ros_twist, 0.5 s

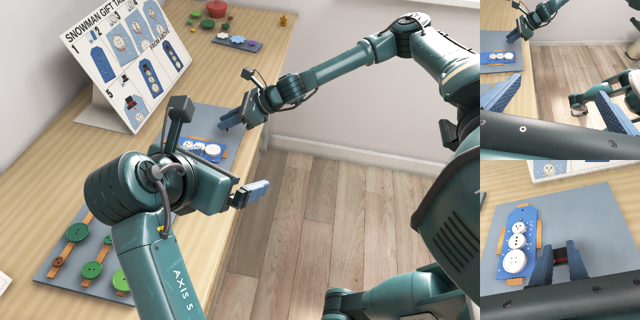R 560 -391 47, 79 5 -61, 6 -100 0, 20. L 445 21 296, -29 -78 -56, -94 35 -1, 110. Base. Camera 340 415 707, 15 -71 -69, -97 -23 3

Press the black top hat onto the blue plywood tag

right_twist: {linear: {x: 0.145, y: 0.118, z: 0.007}, angular: {x: 0.00, y: 0.00, z: -0.09}}
right_gripper: {position: 0.010}
left_twist: {linear: {x: 0.000, y: 0.000, z: 0.000}, angular: {x: 0.00, y: 0.00, z: 0.00}}
left_gripper: {position: 0.110}
cmd_vel: {linear: {x: 0.000, y: 0.000}, angular: {z: 0.000}}
